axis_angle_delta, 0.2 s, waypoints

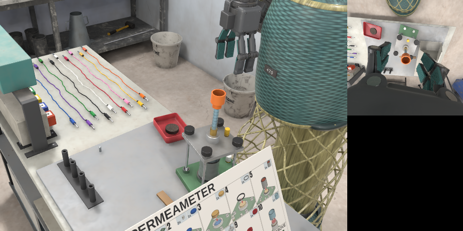R 501 146 427, 1 0 -100, 7 100 0, 76. Base. Camera 1047 772 840, -41 -69 -59, -87 49 4

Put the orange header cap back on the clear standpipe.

position: -1.2 -0.3 0.6; rotation: -0.51 0.82 0.25 0.3; gripper: 7.5
base: 0.0 0.0 0.0
